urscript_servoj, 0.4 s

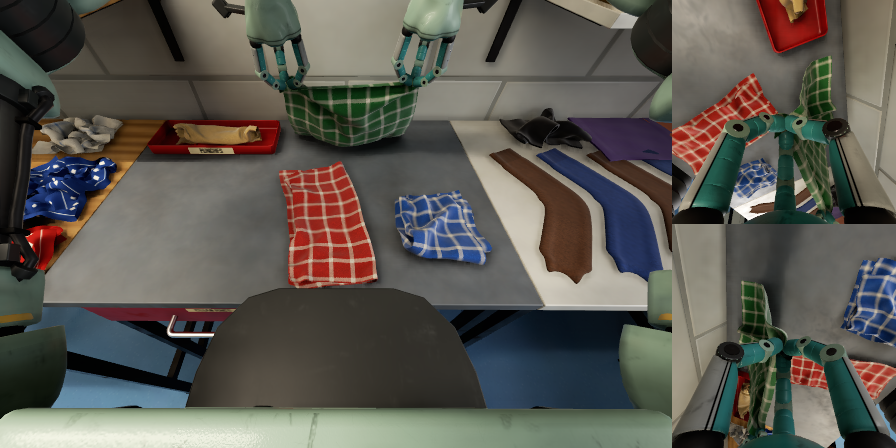R joints 118 20 -102 63 -111 111 22, 629 -153 993, 22 0 -98, -94 28 -21, 2, tips 0 -10 143, 6 4 142, -9 4 142. L joints 118 14 -104 61 -106 108 21, 630 102 984, 21 -1 -98, 96 19 21, 0, tips 0 8 142, 5 -2 141, -10 -3 142. Torso joints 175. Base. Head 0 52. Camera 102 0 1204, 62 0 -79, 0 -100 0
servoj([2.0676, 0.3542, -1.7732, 1.1040, -1.9300, 1.9434, 0.3831]) # right
rq_move(252) # right
set_thumb([0.000, -0.010, 0.143]) # right
set_index([0.006, 0.004, 0.142]) # right
set_middle([-0.009, 0.004, 0.142]) # right
servoj([2.0642, 0.2511, -1.8067, 1.0571, -1.8509, 1.8814, 0.3625]) # left
rq_move(255) # left
set_thumb([0.000, 0.008, 0.142]) # left
set_index([0.005, -0.002, 0.141]) # left
set_middle([-0.010, -0.003, 0.142]) # left
set_torso([0.175])
set_base([0.000, 0.000, 0.0000])
set_head([0.0015, 0.8999])

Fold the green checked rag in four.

servoj([2.1475, 0.3467, -1.7613, 1.1154, -1.9373, 1.9619, 0.3945]) # right
rq_move(225) # right
set_thumb([0.000, 0.010, 0.131]) # right
set_index([-0.017, -0.010, 0.122]) # right
set_middle([0.018, -0.010, 0.121]) # right
servoj([2.1605, 0.2644, -1.8080, 1.0552, -1.8579, 1.9123, 0.3351]) # left
rq_move(225) # left
set_thumb([0.000, -0.010, 0.130]) # left
set_index([-0.017, 0.010, 0.122]) # left
set_middle([0.017, 0.010, 0.122]) # left
